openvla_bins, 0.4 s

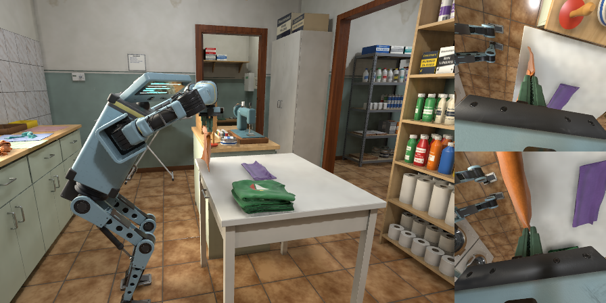R -95 -116 1384, 1 99 14, 97 -4 23, 3. L -147 -173 1599, 2 99 14, 97 -5 22, 3. Base. Camera 1291, 1 -97 -25

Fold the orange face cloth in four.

151 138 137 126 128 134 5 152 139 137 127 127 134 0 128 128 128
